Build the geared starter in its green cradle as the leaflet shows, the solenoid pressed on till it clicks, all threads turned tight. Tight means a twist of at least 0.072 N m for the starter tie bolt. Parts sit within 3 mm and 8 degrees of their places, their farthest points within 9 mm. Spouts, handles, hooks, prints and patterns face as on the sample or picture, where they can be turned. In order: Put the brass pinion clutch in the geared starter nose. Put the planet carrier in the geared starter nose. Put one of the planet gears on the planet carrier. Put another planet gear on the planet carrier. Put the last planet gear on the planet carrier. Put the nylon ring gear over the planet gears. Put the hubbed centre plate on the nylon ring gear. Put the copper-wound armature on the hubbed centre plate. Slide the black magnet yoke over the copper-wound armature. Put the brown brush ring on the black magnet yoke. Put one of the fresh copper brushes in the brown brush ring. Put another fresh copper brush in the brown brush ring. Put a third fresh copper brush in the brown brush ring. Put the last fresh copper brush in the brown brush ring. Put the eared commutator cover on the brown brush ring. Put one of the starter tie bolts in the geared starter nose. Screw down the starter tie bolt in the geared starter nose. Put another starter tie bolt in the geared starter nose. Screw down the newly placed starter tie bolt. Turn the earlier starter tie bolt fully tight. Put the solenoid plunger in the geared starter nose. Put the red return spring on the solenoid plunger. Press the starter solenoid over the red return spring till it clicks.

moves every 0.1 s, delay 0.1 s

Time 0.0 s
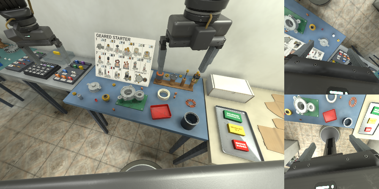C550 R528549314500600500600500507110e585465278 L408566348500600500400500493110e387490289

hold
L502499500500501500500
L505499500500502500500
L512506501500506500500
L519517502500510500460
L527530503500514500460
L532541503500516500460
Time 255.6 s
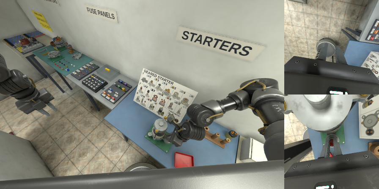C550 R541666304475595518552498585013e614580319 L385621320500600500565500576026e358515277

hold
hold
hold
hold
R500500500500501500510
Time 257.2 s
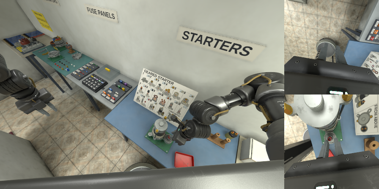C550 R549659305478596519559498580018e621571317 L385621320500600500565500576026e359515277

R557500504497518497500e548483462
R556503504497519497500e545485459
R556504505496519497500
R555504505496519497500
R555504505496519498500
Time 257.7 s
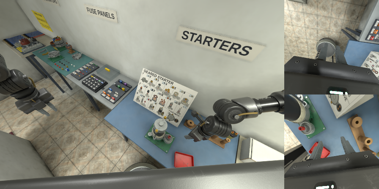C550 R576660307489598518582499558058e642563297 L385621320500600500565500576026e358515277

R556504504496519498500
R557504503496519498500
R556504504496519499500
R556504504496519499500
R555504504495519499500
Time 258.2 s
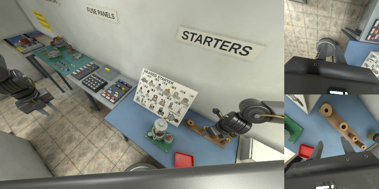C550 R604662310496599514596500527058e654559275 L385621320500600500565500576026e358515277

R555504504495519499500
R555504505496519499500
R555505504496519500500
R554506503496519500500
R553508503495519500500
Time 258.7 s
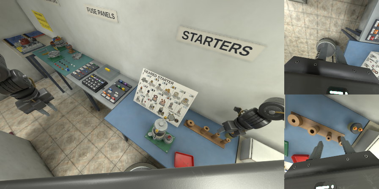C550 R632664312500600506600500494058e657557266 L385621320500600500565500576026e358515277

R549511503496517500500
R542513504497515501500e498502510
R527513502498509500500
R513512501499504500500
R504508499
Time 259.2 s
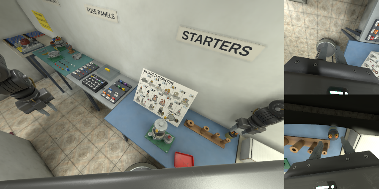C550 R652670313500600500596500471058e656558269 L385621320500600500565500576026e358515277

hold
hold
R499500501
hold
R500503501
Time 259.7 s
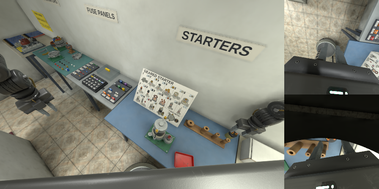C550 R652671313500600500596500470058e656559269 L385621320500600500565500576026e358515277

R500507501500501499500
R500513501
R500520500
R500522500
R500518500
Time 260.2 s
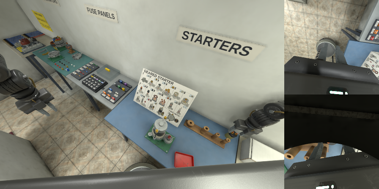C550 R652678314500600500595500470058e655562274 L385621320500600500565500576026e358515277

R500510500
R500505499
hold
hold
hold
